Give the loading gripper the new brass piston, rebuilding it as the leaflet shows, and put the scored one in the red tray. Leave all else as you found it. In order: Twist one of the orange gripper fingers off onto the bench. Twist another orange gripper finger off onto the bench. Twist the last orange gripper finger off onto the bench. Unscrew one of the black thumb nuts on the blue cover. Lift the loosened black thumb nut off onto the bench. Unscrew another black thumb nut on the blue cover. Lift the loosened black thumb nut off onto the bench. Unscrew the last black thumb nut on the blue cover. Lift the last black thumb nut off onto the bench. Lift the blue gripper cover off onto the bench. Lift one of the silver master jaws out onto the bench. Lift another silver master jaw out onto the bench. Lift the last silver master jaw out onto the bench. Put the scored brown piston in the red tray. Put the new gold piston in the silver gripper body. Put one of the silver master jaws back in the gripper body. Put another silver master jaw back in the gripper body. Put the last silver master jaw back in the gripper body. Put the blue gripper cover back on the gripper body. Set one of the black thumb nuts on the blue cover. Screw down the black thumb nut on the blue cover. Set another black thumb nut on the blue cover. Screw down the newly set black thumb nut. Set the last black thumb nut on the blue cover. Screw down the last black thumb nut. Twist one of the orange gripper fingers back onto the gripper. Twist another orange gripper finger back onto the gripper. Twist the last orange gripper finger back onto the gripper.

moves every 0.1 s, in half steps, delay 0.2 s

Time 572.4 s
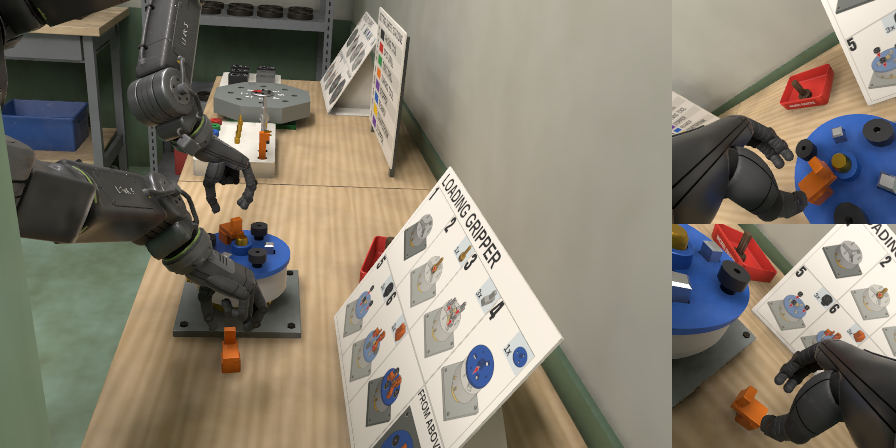C525 R471630436500600500598500518032t512517605i520562605m505562606r492534555l482533551e428553367 L463606486501600501417501445032t512483604i520439605m505438605r492466555l482468550e430521534

R498556501t500506500i500496500m500494500e507530514
R496540502i500496500e507520512 Le498496496
R496522502t500505500i500496500m500495500
Rt500500499i500496500m500499499
Rt501505499i500499500m500496499l500500499
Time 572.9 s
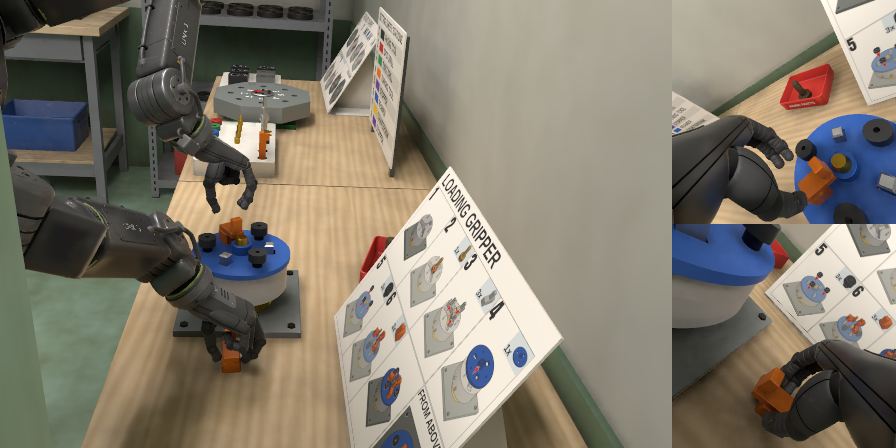C525 R471641436500600500598500519025t512521605i520558605m505558606r492534555l482533551e429559369 L463606486501600501417501445032t512483604i520439605m505438605r492466555l482468550e430520534

Rt501513496i499496498m500493497r500500498l500500498
Rt502520494i499493498m500490497l501500498
Rt502520494i499492498m500490496r500500498l501500498
Rr500500498l501500498
R498496501r500500498
